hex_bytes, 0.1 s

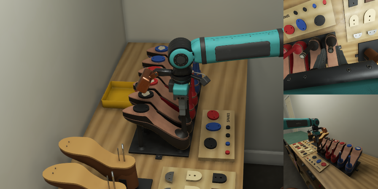R 65 973 1365, 0 100 0, -20 0 -98, 29. Base. Camera 1174, -5 55 83, 100 8 0

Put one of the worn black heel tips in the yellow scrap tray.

7FC7FB801800800800FF6800800800
